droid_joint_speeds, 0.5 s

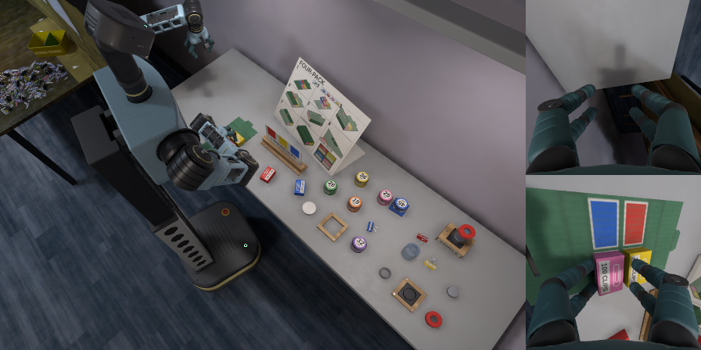R joints 34 -6 -100 81 12 -83 89, 277 130 34, 37 4 -93, 91 19 37, 48, tips 19 -32 131, 19 32 131, -19 32 131, -19 -32 131. L joints -15 72 16 118 60 -103 20, 367 470 266, 0 26 -97, -100 -1 0, 47, tips 19 32 131, 19 -32 131, -19 -32 131, -19 32 131. Torso joints 862. Base. Camera 59 -713 1233, 19 45 -87, 85 -52 -8

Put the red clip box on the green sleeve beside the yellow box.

[0.00, 0.00, 0.00, 0.01, 0.00, -0.01, 0.00, 0.57, 0.000, 0.000, 0.000, 0.000, 0.000, 0.000, 0.000, 0.000, 0.000, 0.000, 0.000, 0.000, 0.00, 0.00, 0.00, 0.00, 0.00, 0.00, 0.00, 0.57, 0.000, 0.000, 0.000, 0.000, 0.000, 0.000, 0.000, 0.000, 0.000, 0.000, 0.000, 0.000, 0.000, 0.000, 0.000, 0.000]
